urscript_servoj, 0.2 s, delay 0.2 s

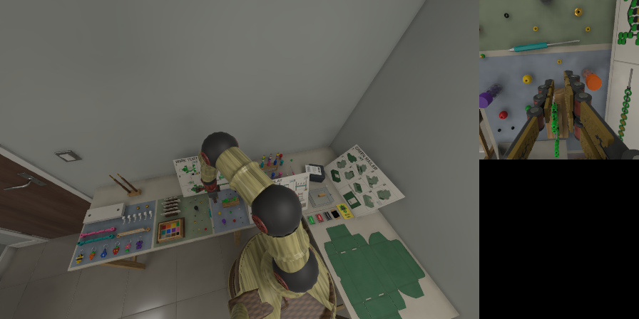R joints -19 32 46 83 -1 19 118, 523 174 94, 0 -1 -100, 99 -13 0, 16. Torso joints 426. Base. Camera 50 171 1109, 58 -21 -79, -33 -94 0
servoj([-0.3389, 0.5615, 0.7985, 1.4549, -0.0122, 0.3265, 2.0528])
rq_move(225)
set_torso([0.426])
set_base([0.000, 0.000, 0.0000])

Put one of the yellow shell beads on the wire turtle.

servoj([-0.3587, 0.6833, 0.8080, 1.3653, 0.0036, 0.2761, 2.0480])
set_base([0.000, 0.000, 0.0002])
